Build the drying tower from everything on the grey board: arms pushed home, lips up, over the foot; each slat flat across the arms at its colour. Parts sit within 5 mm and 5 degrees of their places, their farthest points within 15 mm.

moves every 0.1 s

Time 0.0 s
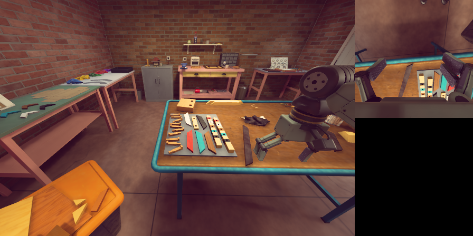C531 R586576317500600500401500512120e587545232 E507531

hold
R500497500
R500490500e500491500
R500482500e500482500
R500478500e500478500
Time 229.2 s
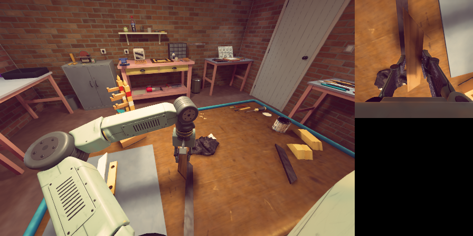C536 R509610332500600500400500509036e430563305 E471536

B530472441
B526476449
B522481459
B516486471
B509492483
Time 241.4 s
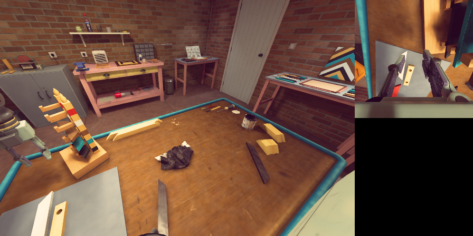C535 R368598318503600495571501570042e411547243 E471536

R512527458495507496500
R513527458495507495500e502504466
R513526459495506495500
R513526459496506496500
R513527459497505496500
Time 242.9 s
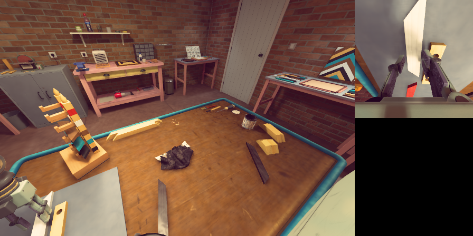C536 R380631282512598483583500556042e414556213 E471536

R500516500
R501510500
hold
R500500500
R500500500500500500460
R500500500500500500460
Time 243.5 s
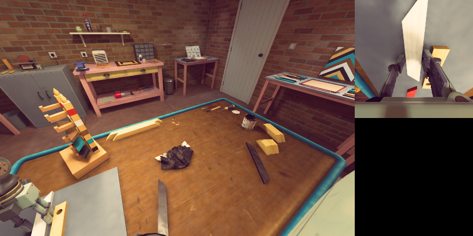C536 R380635282512598483583500556042e413558213 E471536

R500500500500500500460
R500500500500500500461
hold
hold
hold
hold
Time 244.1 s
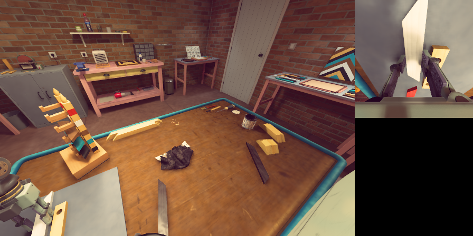C536 R380635282512598483583500556036e413558213 E471536

R499485501500503500500
R498471503500507500500
R497471506500512501500
R496479508499516501500
R495483509499519500500
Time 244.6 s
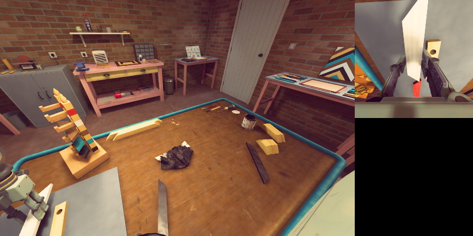C535 R379623285508598481591501541036e414553216 E471536

R495487508500519500500
R496490508500518501500
R496491509500518501500
R496491509500519501500
R495491509500518500500
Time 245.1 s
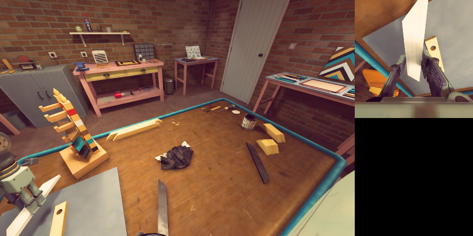C536 R376617289500598479600502507036e413551219 E471536

R496491510500518500500
R496491511500518501500
R496489512500519501500
R496489513500518501500
R496489514499518501500
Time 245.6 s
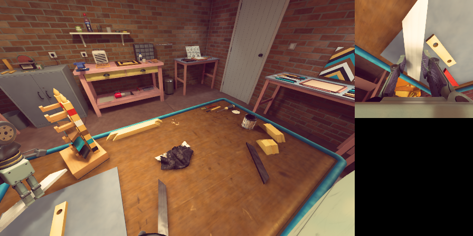C536 R374612295493598480597502475036e413550223 E471536

R496488515499519500500
R496487515500518500500
R496486516500518500500
R497486516500518501500
R497485517500519501500
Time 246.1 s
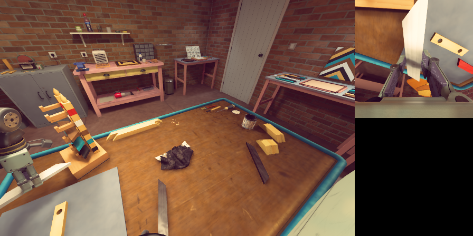C536 R372605304485598484580503440036e412548229 E471536

R497485517500518500500
R497485518500518500500
R497485518500518500500
R496484518500519500500
R496485517500519501500
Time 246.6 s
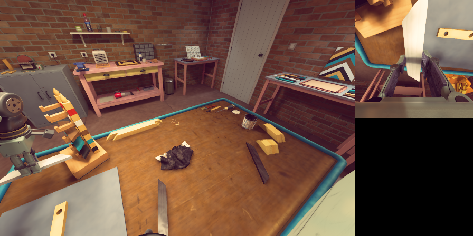C536 R370596314480598490554502416036e412546235 E471536

R496485516500518501500
R497484517500518500500
R497484516499518500500
R496485515499518500500
R495485514500519500500
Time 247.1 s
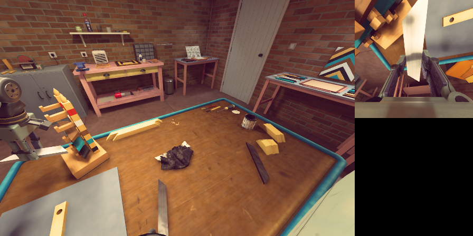C536 R368588322478597496525501403036e412545242 E471536

R496485513500518500500
R495484513500518500500
R495485513500518500500
R495486512500519500500
R495485511500519500500
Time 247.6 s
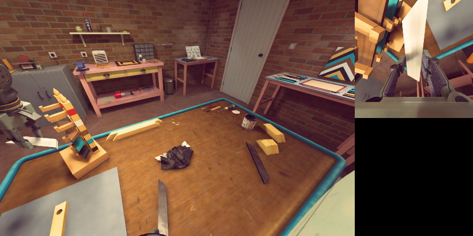C536 R365580329478598503491501400036e412544247 E471536

R495485510500519500500
R495485510499518500500
R496485510499518500500
R497485512500519500500
R499486515500518500500
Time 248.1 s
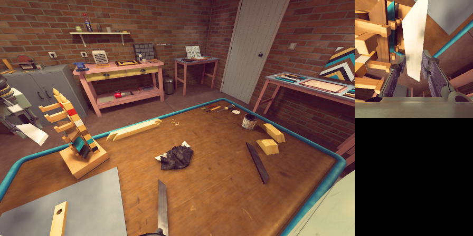C536 R363572335481598509456500410036e414543255 E471536

R504488520500514500500
R509492521500509501500
R507496513500505501500
hold
R500500500
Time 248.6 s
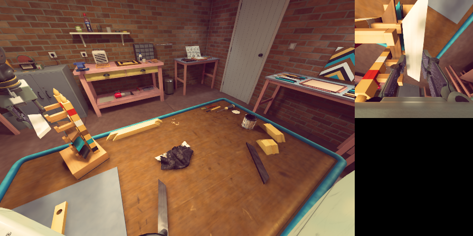C536 R365567343483598513439500421036e415542262 E471536

hold
hold
hold
R507500509
R514500518
R517500522499500500500
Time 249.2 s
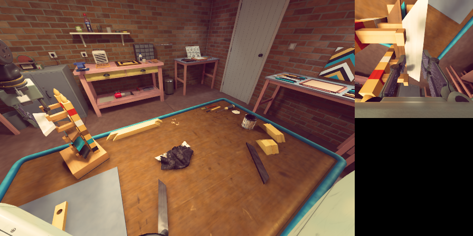C535 R368567347483598513439500420036e416542265 E471536

R516499521
R514499518
R511501514
R506504508
R502508503
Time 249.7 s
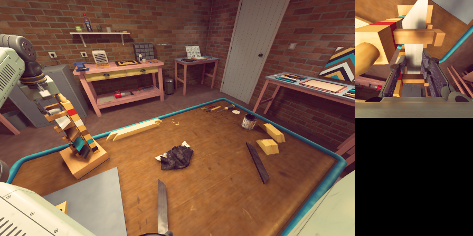C536 R374567356483598512439500420036e418542271 E471536

R500510501
R500509500
R500505500
hold
R500501500
hold
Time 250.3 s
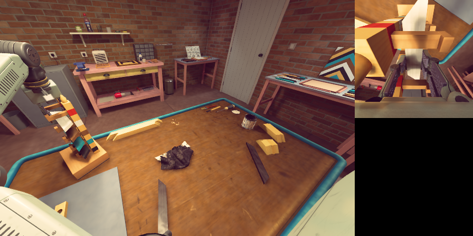C535 R375571356483598512439500420036e417543270 E471536

R500501500500500500510
R500501500500500500509
hold
hold
R500498500
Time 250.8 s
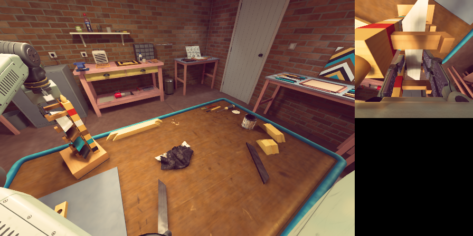C536 R375571356484598513439500420045e417543270 E471536

R501491499
R503485498
R503488498
hold
hold
hold
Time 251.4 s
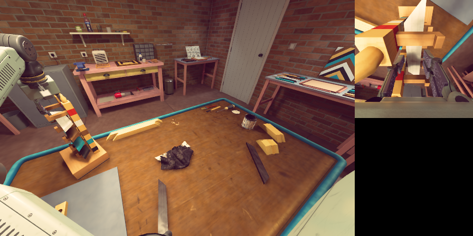C536 R376567355484598513439500420045e418541270 E471536

R488500485
R477500471
R472500465
R476500469
R486500481
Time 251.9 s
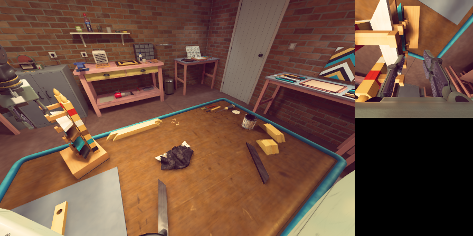C535 R366567344484598513439500420045e415542261 E471536

R496500494
hold
hold
B498499505
B494496518
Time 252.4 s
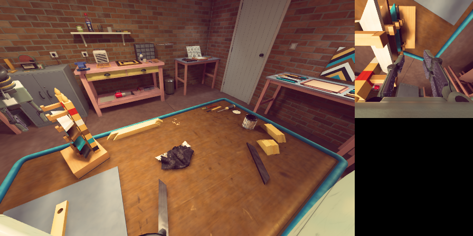C536 R364567340484598512439500420045e415542261 E471536

B489491535
B485487549
B482484557
B481484557
B483486552
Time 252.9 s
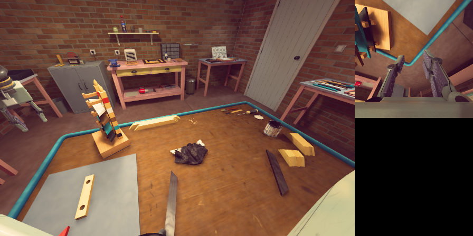C535 R364567340484598513439500420045e415542263 E471536

B488489540
B493494524
hold
hold
hold
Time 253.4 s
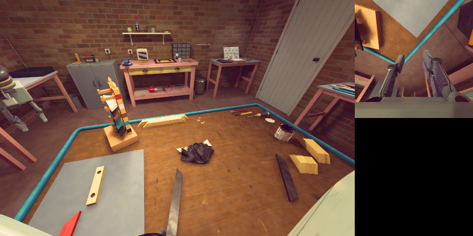C535 R364567340484598513439500420045e415542260 E471536

hold
hold
hold
hold
E506502
E526505
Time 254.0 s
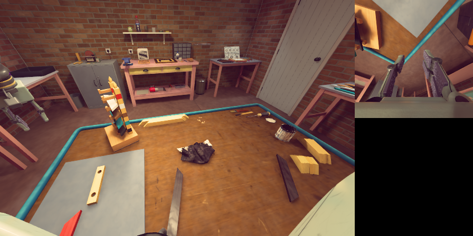C536 R365567341484598513439500421045e415542260 E472536

E557510
E590516
E617521
E633524
E635524
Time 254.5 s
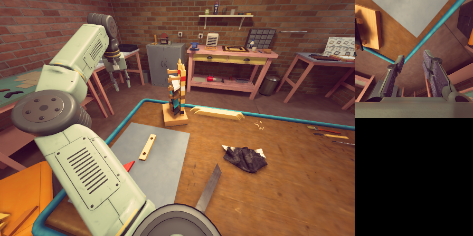C541 R444565399493598519406500465045e445540303 E504541

E623522
E599517
E564511
hold
hold
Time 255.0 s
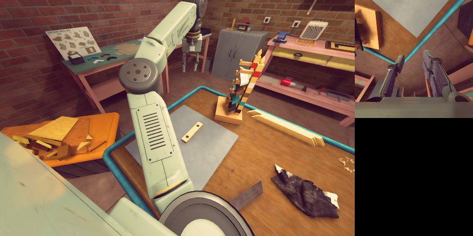C546 R520563409501598521400500507045e481538322 E528546

hold
hold
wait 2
R497504494500494500500
R493509488500488500500
R490512483500484501500
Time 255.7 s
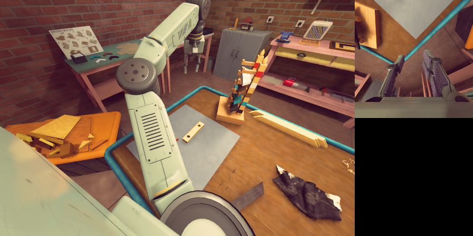C546 R520565406499598521400500499045e478539321 E529546

R490513482500482501500
R490513482500482501500
R489514481499482500500
R489514480499482500500
R490514480500482501500
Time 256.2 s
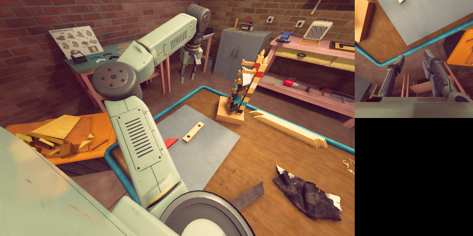C546 R514573396491598519406499465045e467538315 E529546

R490515479500482501500
R489515479499482501500
R489515479499482501500
R490515479500482501500
R490515478500482501500
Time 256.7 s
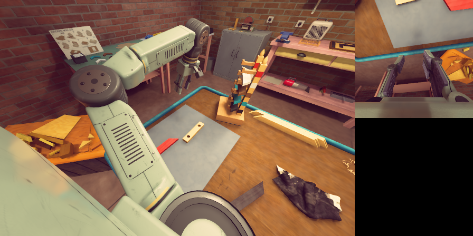C546 R508581384483597516424497435045e459538309 E529546

R489516477500481501500
R489517477499482501500
R490518476499482501500
R490517476500482501500e487511494
R490517476500482501500e486516496
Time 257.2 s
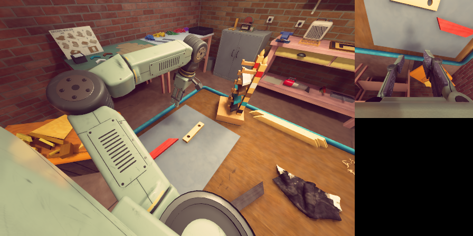C546 R503590372477597509448496414045e452539303 E529546

R490517476500482501500e488509493
R490517476500481502500
R489517476500481502500
R490516477500482501500
R490514478500482501500
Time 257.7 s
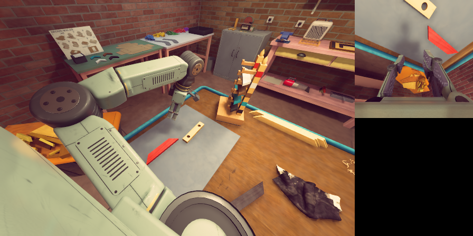C546 R497600358472596501484496401045e446542297 E529546

R490514478500482501500
R491514479500482501500
R490513480500482501500
R490512480500482501500
R491511480500482501500
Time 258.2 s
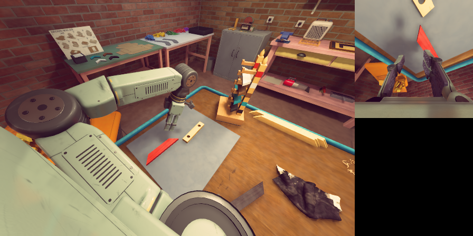C546 R492607347472596492516497401045e441542291 E529546

R491510482500482501500
R491510482500482501500
R491510482500482501500
R491510483501482501500
R490512482501481501500
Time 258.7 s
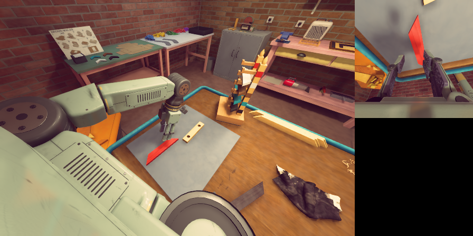C546 R487613336474595483552499414045e438542284 E529546

R491514483500482501500
R493520486500486500500
R495523490500490500500
R497515494500495500500
R499505499
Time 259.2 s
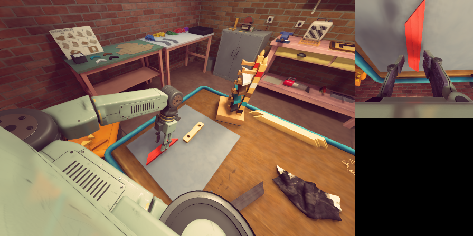C546 R483623329478595478570500429045e434545280 E529546

hold
hold
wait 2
R501499500
hold
hold
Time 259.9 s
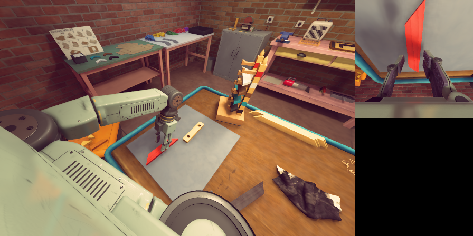C546 R484623329478595478570500428045e434545280 E529546

hold
R500508501
R500516501
R500518500
R500516499
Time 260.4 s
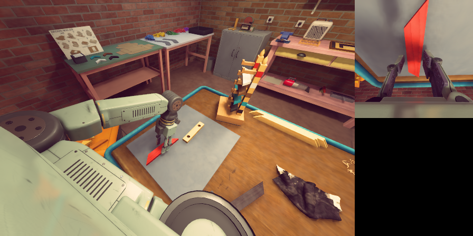C546 R484629329478595478570500429045e434547282 E529546

R501510500
hold
hold
R500500500501500501460
R499500500500500501460
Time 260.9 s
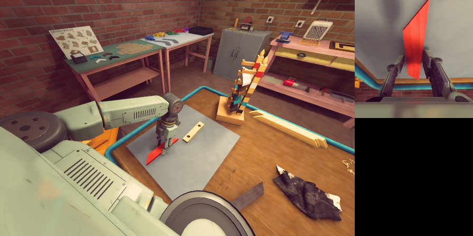C546 R484631329477595479570500428044e434549283 E529546

R499500500500500500460
R500500500500500500460
hold
hold
hold
hold
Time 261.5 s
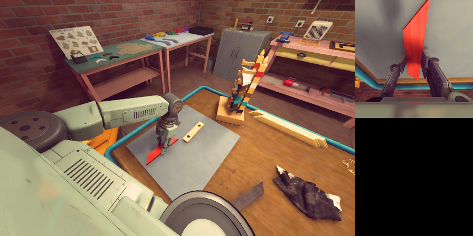C546 R484631329478595478570500428036e434548283 E529546

R502483502500502500500
R505467505500505500500
R512464512501510499500
R518471518501515499500
R520478521501518500500
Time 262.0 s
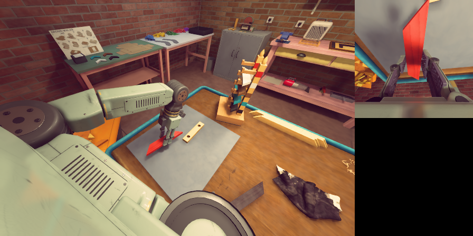C546 R489617334476596483558501419036e438542285 E529546

R521482521502519500500
R521484521502519499500e508511521
R520484521502519499500e507516522
R521485522502519499500e511507520
R521484521502518500500e513499517
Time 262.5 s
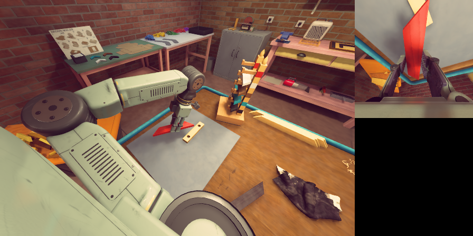C546 R500607346473596496525503403036e444545296 E529546

R522484520502518500500
R522483521502519499500
R522482521502519499500
R524481521503519500500
R525480520503519500500
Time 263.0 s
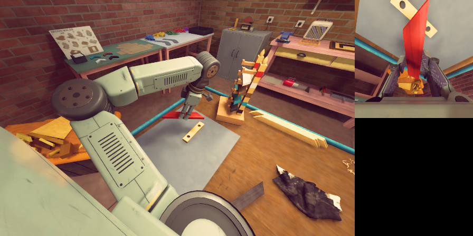C546 R512597358474596509490507401036e452543305 E529546

R525479519503519500500
R526478520503519500500
R527477520503518500500
R528476519503518500500
R529474519503519500500
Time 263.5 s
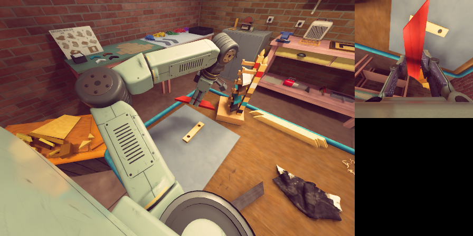C546 R525586368478595521459510409036e462539312 E529546

R529474518503518500500
R532472518503519500500
R533471517504519501500
R534470516504518501500
R535468516504519500500
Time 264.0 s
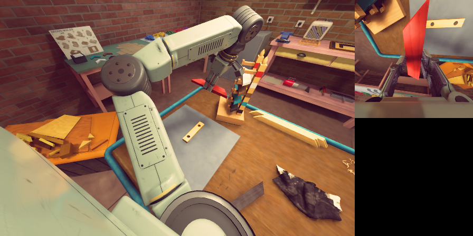C546 R545569379488594533427514433036e475535317 E529546

R535468516504519500500
R535469516504518501500
R534470515503518501500
R533472515503519501500e530498508
R532474515503519502500e532505511
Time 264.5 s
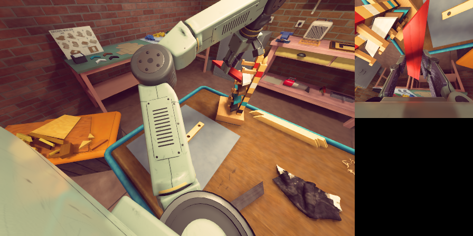C546 R564552387500592540408516464036e492531322 E529546

R530480514502519502500e532504509
R529483514501519502500e532499505
R525486514500518503500
R523490512500518504500
R519497511499518505500
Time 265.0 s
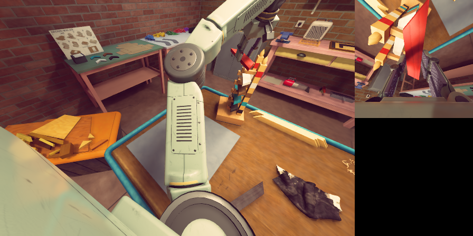C546 R578543395509592538401510498036e510532325 E529546

R516502511498518506500
R516505509497518506500
R517507507497517505500
R521509504498513504500
R523510500499509503500
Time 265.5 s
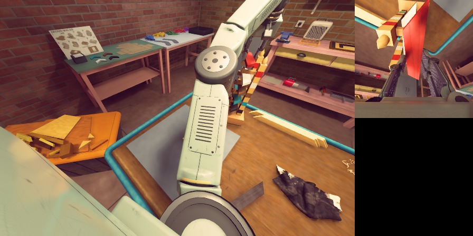C546 R588546399510595530404501529036e529533324 E529546

R516507498500505502500
hold
hold
hold
R500506500
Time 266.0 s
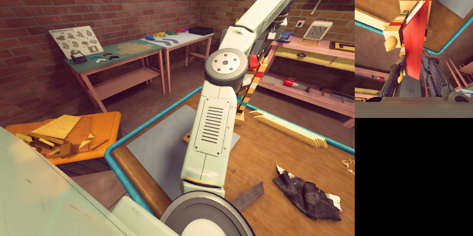C546 R592548399510595529406500533036e532534323 E529546

R500512500
R500513500
R500509500
R500504500
hold
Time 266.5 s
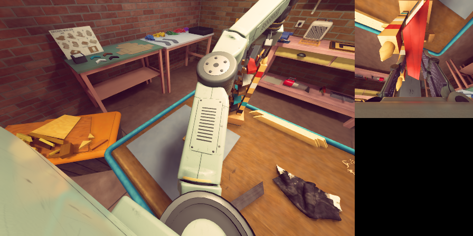C546 R592553399510595529406500533036e528536325 E529546

hold
R500501500500500500510
R500501500500500500508
hold
hold
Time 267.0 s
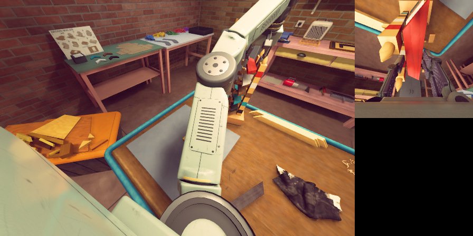C546 R592553399510595529406500533044e528536326 E529546

hold
hold
R500495499
R499487497
R499486496
R499493497
